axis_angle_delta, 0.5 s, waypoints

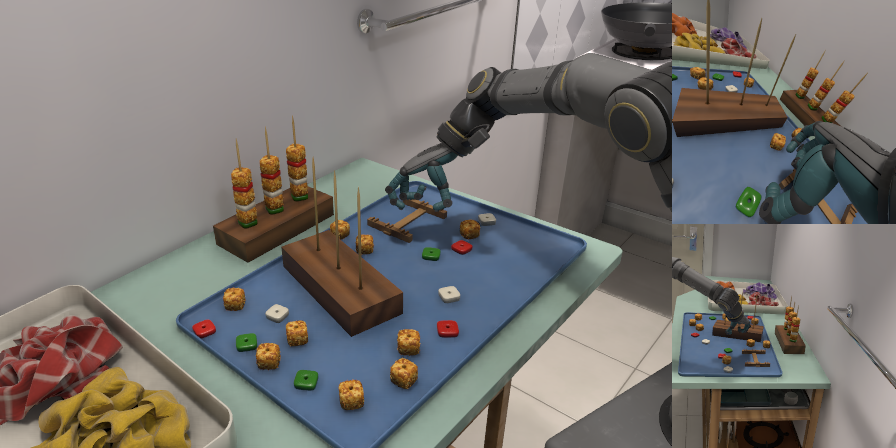R 543 97 82, -26 22 -94, 74 67 -5, 30, tips 13 10 91, 13 68 92, 6 36 62. Base. Camera -141 634 578, 75 -42 -51, -51 -86 -5

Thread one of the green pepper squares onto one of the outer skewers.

position: -1.2 -2.1 -4.7; rotation: 0.92 0.36 0.14 9.1; gripper: 3.0; thumb: 0.0 0.0 0.0; index: 0.0 0.0 0.0; middle: 0.0 0.0 0.0
base: 0.0 0.0 0.0
